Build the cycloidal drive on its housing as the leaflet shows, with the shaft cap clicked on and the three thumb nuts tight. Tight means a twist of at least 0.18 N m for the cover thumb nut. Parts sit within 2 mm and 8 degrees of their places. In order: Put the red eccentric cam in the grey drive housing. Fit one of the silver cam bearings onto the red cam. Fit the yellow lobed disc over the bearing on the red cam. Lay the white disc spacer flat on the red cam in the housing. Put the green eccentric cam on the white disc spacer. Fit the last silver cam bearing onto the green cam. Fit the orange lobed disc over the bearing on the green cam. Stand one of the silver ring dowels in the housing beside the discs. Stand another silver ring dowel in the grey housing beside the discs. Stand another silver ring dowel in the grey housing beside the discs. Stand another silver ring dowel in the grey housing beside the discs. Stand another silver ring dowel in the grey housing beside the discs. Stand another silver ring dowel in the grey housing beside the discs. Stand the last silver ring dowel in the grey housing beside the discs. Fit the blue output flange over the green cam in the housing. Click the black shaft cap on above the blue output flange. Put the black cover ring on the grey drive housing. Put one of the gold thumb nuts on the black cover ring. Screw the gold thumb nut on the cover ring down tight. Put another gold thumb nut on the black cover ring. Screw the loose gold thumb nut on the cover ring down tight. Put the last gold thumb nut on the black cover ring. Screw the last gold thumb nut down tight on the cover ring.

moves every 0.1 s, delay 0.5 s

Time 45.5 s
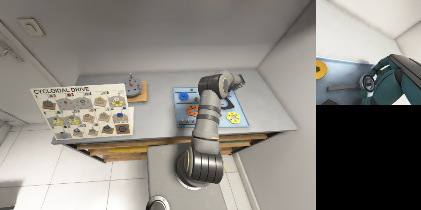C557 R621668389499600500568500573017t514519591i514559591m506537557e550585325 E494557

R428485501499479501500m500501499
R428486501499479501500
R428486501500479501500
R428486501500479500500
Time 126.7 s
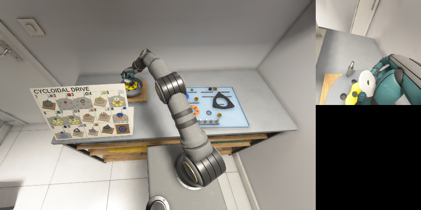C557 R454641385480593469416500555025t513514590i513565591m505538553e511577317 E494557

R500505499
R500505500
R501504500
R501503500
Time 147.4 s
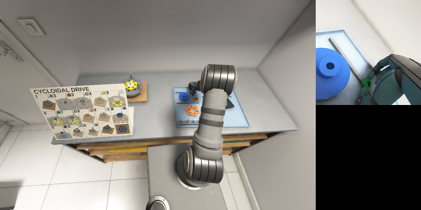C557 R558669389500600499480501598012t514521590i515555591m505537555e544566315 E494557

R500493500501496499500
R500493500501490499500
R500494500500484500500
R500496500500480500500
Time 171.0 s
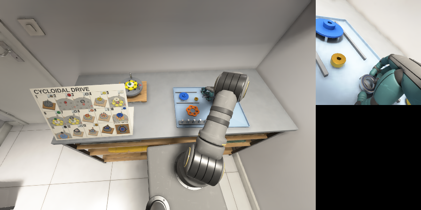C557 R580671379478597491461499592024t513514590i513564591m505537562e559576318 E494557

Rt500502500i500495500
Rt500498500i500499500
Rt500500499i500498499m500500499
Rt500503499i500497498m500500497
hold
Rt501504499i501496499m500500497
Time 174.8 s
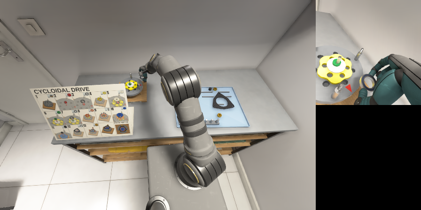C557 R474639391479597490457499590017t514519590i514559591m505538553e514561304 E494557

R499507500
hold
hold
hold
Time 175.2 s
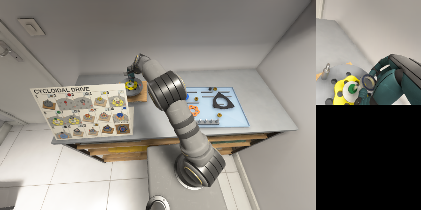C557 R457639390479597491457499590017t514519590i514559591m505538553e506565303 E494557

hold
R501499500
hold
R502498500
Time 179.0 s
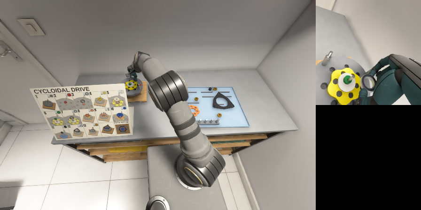C557 R463636389495600497444500583017t514519590i514559591m505538553e507563302 E494557

hold
Rt500502500i500495500
Rt501499506i500503508m500497509
Rt500488512i501516513m499505533
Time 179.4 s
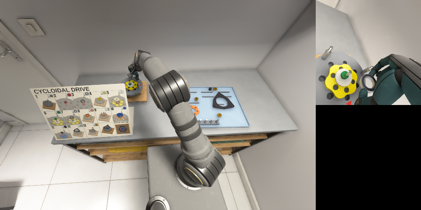C557 R465635389500600500440500580017t514519590i514559591m505538553e508561301 E494557

Rt499478513i503527511m499533549
Rt500476508i503525504m500548542
Rt499481501i504512500m501544520
Ri504503500m501524504
Ri503501500m501514500
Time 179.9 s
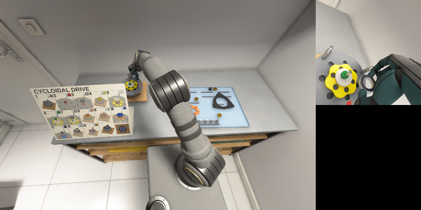C557 R465635389500600500440500580018t514518594i514561597m505535558e508561301 E494557

Ri502502500m500508500
hold
Rm500501499
hold
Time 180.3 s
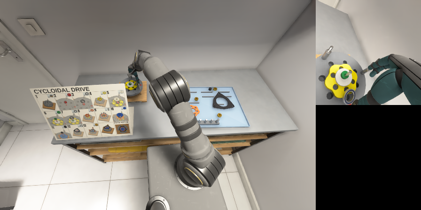C557 R465635389500600500440500580079t514493604i518587605m505580606e508561301 E494557

hold
R507498498t500502501i500499500m500497500
R514499495
R527502489500499500500
R540508484500498500500
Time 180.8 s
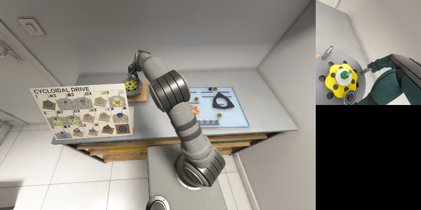C557 R465635389500600500440500580081t513490603i520588605m505589605e508561301 E494557

R552513479e528480489
R561516475499497500500i500503499
R564518473
R566519472499497500500
R566519472500497499500
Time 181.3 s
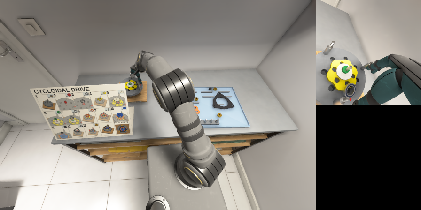C557 R470635387500600500440500580081t513492604i520584606m505587605e510559300 E494557

R566519472500497499500
R566519472500497499500
R566519473499497500500
R566519473499497500500
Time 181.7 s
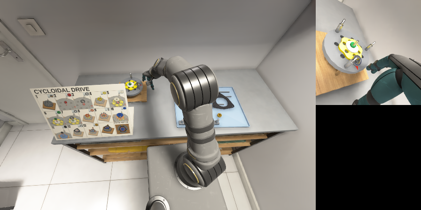C557 R489640380500600500438500578081t513492604i520584606m505587605e520553296 E494557

R566519473499497500500
R566519472
R565519472500497500500
R562518474e514504509
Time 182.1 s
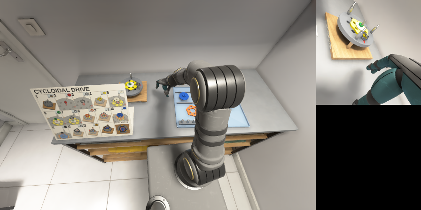C557 R509649370500600501435500576081t513492604i520584606m505587605e530552292 E494557

R558516476500497499500e514506511
R549514479
R541511483499498499500
R530509488
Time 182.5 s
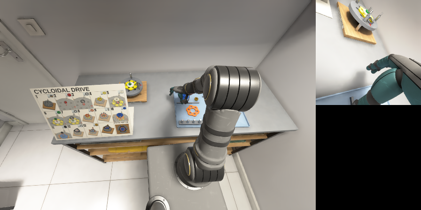C557 R531655361500600500433500574081t513492604i520584606m505587605e536552291 E494557

R521506492
R512504495
hold
hold
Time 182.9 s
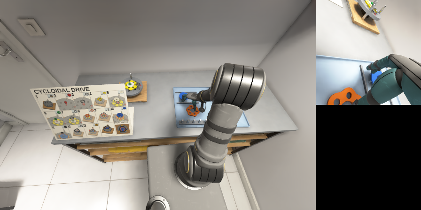C557 R549661353500600501431500572081t513492604i520584606m505587605e541553294 E494557

hold
hold
hold
hold
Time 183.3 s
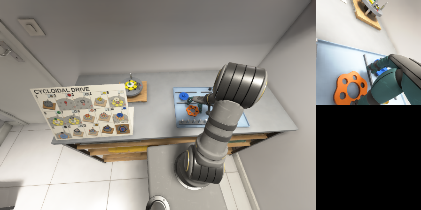C557 R555663350500600500430500572081t513492604i520584606m505587605e544555296 E494557

R499500501
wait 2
R500504501
R500509502501499501500
R500514502
R500516502
R500516501501500501500
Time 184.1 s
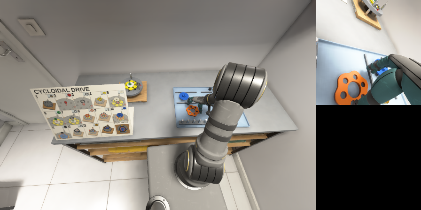C557 R555663350500600500430501572081t513492604i520584606m505587605e544555296 E494557

R500514500
R500512500
R500510500
R501507500
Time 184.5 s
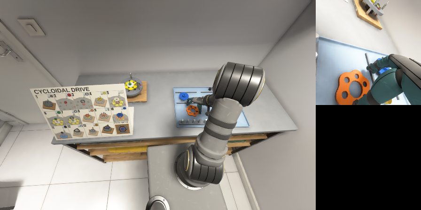C557 R555666350500600500430500571081t513492604i520584606m505587605e545556298 E494557

R500505500
hold
hold
Ri500503499
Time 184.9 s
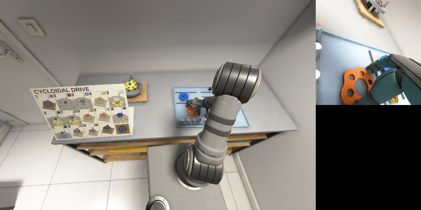C557 R555670350499600501430498571081t513492604i520584606m505587605e546559302 E494557

Ri500504499
hold
hold
Rt500507501i500497500m500494501
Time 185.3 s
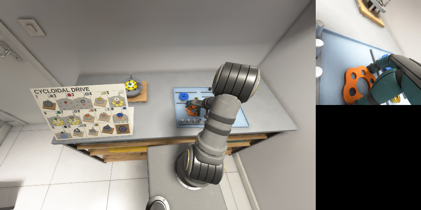C557 R555672350499600502430498571081t513492604i520584606m506587605e547560303 E494557

Ri500495500
Ri500495500m500494500
Rt500506500i500496500
Rt500506500i500495500m500494500
Rt500507500i500495500m500494500
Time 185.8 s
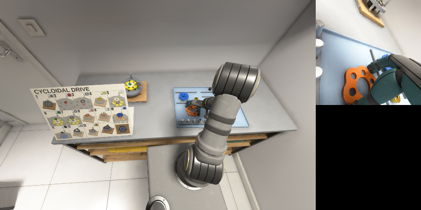C557 R555672350499600502430498571081t513492604i520587605m506587605e547560303 E494557

R500501501t500503501i501500500m500494501
R500500501m500494501
R500499501t500506501i500497501m500498501
R500497500t500512501i499494500m500497500
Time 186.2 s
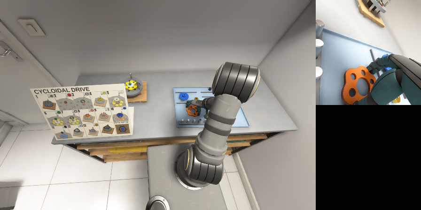C557 R555672350499600501430498571075t513494604i520581605m506584605e547559303 E494557

R500494500
R500492500t500510501i500495500m500496500
R500488500
R500484500
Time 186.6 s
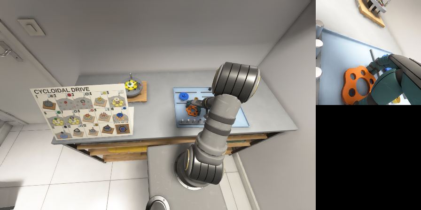C557 R555671350499600501430498571073t513495604i520581605m506580605e547559303 E494557

R501480504500499500500
R502478510500497500500
R503481520500494500500
R504488529500490500500
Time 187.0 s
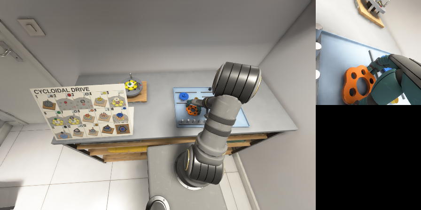C557 R555667351499600501430498571071t513497604i520580605m506581605e547556303 E494557

R505495536500488500500
R506500540500487500500
R507503541500487500500
R507504541500487500500
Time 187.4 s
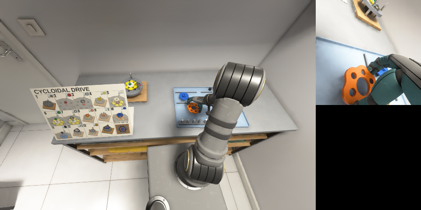C557 R555664352499600501429498570071t513497604i520580605m506581605e545556298 E494557

R506504541500487500500
R506504541500487500500
R505504539500488500500e505534527
R505503537501488500500
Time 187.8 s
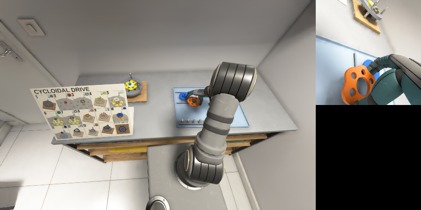C557 R557659364499600501420499560071t513497604i520580605m506581605e546557304 E494557

R505503533501490500500
R504503529501491500500
R504506523500493500500
R503509516500494500500
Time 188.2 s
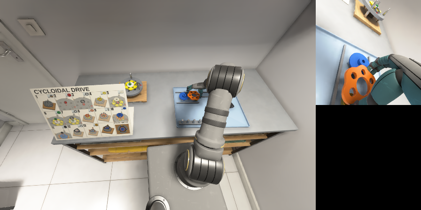C557 R559660377498600500412499548071t513497604i520580605m506581605e549566314 E494557

R501510510
R501510505
R500507502
R501504500501500500500
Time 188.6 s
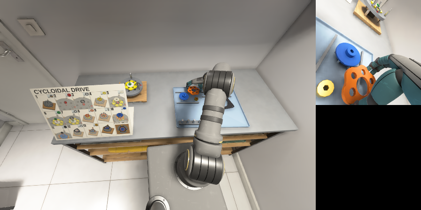C557 R561661388498600500407499537071t513497604i520580605m506581605e551577321 E494557

R500501500
Rt501509501i500494501m499495500
R500500500
hold
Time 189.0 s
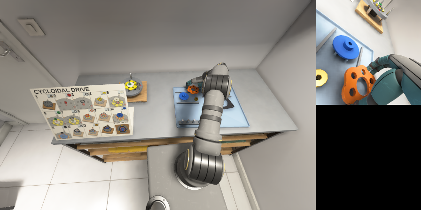C557 R561664391498600499406499533071t513497604i520580605m506581605e553584324 E494557

hold
R500501500502500499500
R499503500505500498500
R499503499506500498500
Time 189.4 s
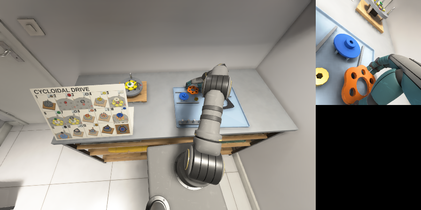C557 R561665391498600500406498533071t513497604i520580605m506581605e553585324 E494557

R499503499505500498500
R500502499503500499500
hold
hold
hold
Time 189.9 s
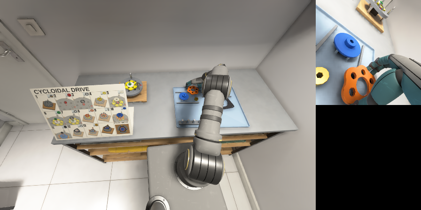C557 R561666391499600502406498533071t513497604i520580605m505581605e553584324 E494557

Rt500507501i500496501m499497500
Rt500502500i500499500m500499500
Rt500499500i500501500m500501500
Rt500499500i500501500m500501500
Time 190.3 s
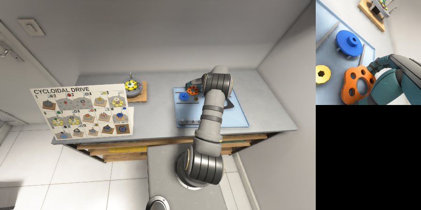C557 R561666391501600507406498533071t513497604i520580605m505581605e552582323 E494557

Rt500498500i500502500m500502500
Rt500498500i500502500m500503500
Rt500496500i500506500m500505500
Rt500497500i500505500
Rt500499500
Ri500499500
R500498500
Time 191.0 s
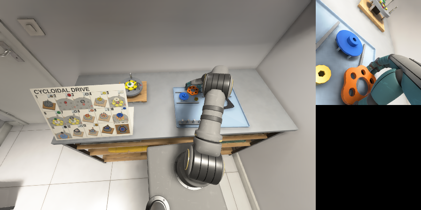C557 R561666391501600507406498533075t513495604i520582605m505582605e552582323 E494557

R500492500
R498484500
R492478500498500500500
R486476501496500500500
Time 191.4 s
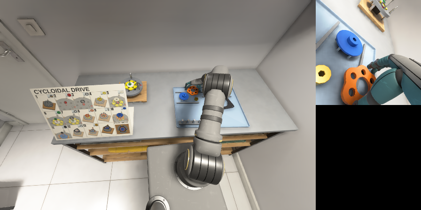C557 R561666391501600507406498533081t513491604i520587605m505587605e552582323 E494557

R482481501494500500500
R484487501495500501500
R489493500496500501500
hold
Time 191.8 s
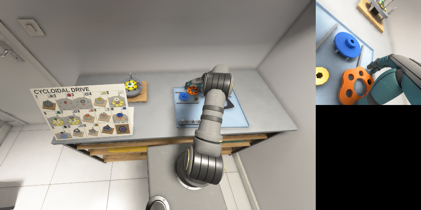C557 R561664391501600507406498534081t513492604i520586605m505587605e552581323 E494557

R498499500
hold
hold
Rm500499500
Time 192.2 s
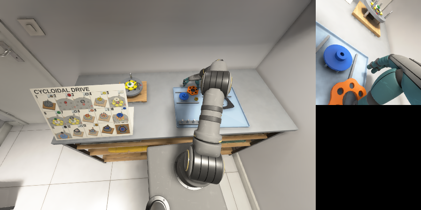C557 R556658391500600501406500533081t513492604i520586605m505587605e549578322 E494557

Ri498501500m499487499
Rt500499500i495502500m498462487
Rt500498499i494502499m499456470
Ri495501499m501465461
Ri497502499m501485470
hold
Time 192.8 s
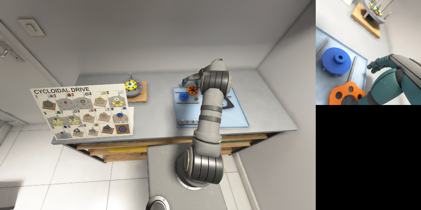C557 R555658391500600500406500534081t513492604i520586605m505587605e549578322 E494557

Rt500499500
hold
hold
hold
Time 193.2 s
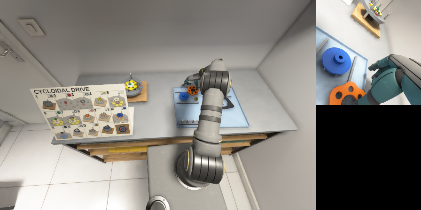C557 R555658391500600500406500534061t513490603i514586605m504541578e549578322 E494557

R496497500500502500500t500509500i500495501
R491494500499504501500t500512497i500490498
R479492501498509501500t500511494i500488494
R468491501497514502500t500511488i500490489
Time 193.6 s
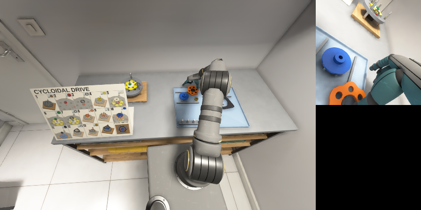C557 R555658391500600500406500534061t513489603i513589604m505537563e549578322 E494557

R457492501496518503500t500511489i500491488e475480490
R451491500495521504500t500510492i500491492
R448491500495523504500t499504499i500497500m500500499
R447491500495524504500t500500499i500500499
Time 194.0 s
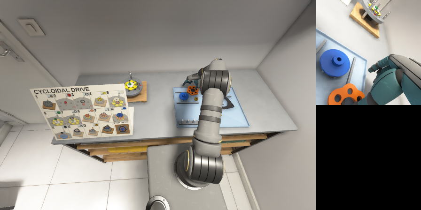C557 R553657391500600500407500536047t513499603i513580605m505537563e548577322 E494557

R447491500495524504500t500502500i500498499
R446491500495524505500t500508498i501491496m500500499
R446491500495523505500t500502499i500501499m501500500
R446491500496523505500i500499500
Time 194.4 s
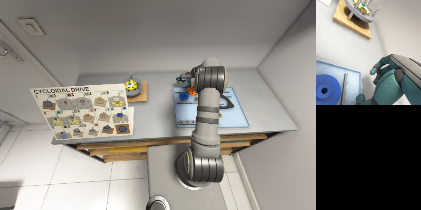C557 R540654391496600496416499554028t513512591i513567592m505537563e541571319 E494557

R447491500497523505500i499502501m500500501
R447491500497524506500i500499500
R447491500498524506500e474492484
R447491500498524507500
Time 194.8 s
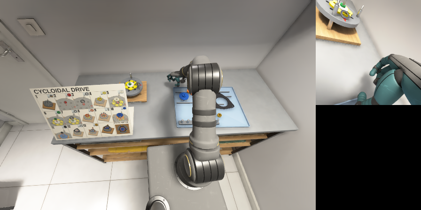C557 R522651391490599492433499574022t513516591i514563591m505537562e533564314 E494557

R447491500499523506500
R447492499499523507500
R450492500499522506500
R453493500498521506500
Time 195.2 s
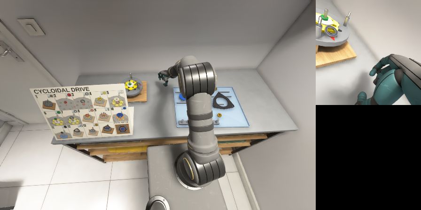C557 R505648392481598491455499589025t513514590i513565591m505537562e526560309 E494557

R461493500499518505500
R467494500499515504500
R476495500500511503500
R483496500500508502500
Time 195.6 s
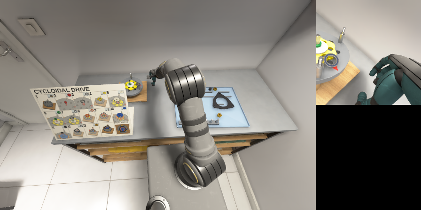C557 R487646392473596496480499598025t513514590i513564591m505537563e517559304 E494557

R491497500
hold
hold
R498500500t505500501
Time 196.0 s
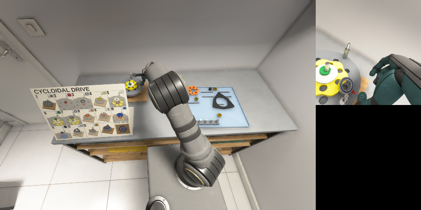C557 R474644392467594500499500600025t513514590i513564591m505537563e507561299 E494557

Rt506500501
Rt507500500
R499499500t508500500
R501498500
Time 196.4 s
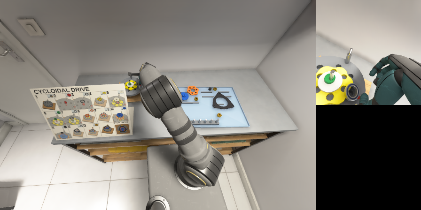C557 R471643392466594502504499600024t509514590i513564591m505537563e502562297 E494557

R502495500499498500500t509500500
R503493501499493500500
R503492502500487501500t506499500
R503492503501482502500t499500500
R501495501502479503500t496500500
R499498500502478504500t495500500e522500516
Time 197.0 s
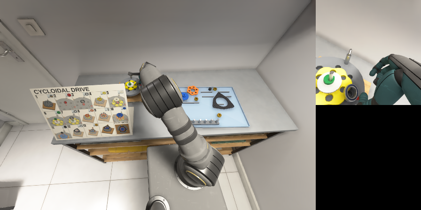C557 R471642392466594502504499600024t512514590i513564591m505537563e502562297 E494557

R497500499502478505500
R497502499502477506500
R496502499503477507500
R497502499503477507500
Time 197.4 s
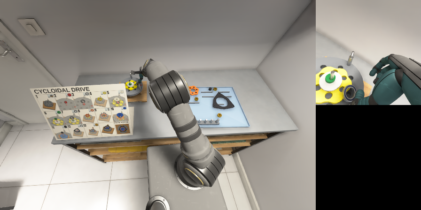C557 R472640392465594497490500600024t518514590i513564591m505537563e508561300 E494557

R497503498503478507500
R497503498503478506500
R496503498503478506500
R496503498503478506500
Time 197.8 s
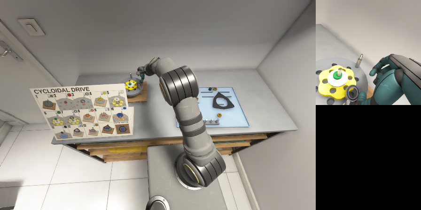C557 R471640392462592490466496594024t514514590i513564591m505537563e514561305 E494557

R496505498502479506500
R495508498502482505500
R495513498501487504500
R495517497
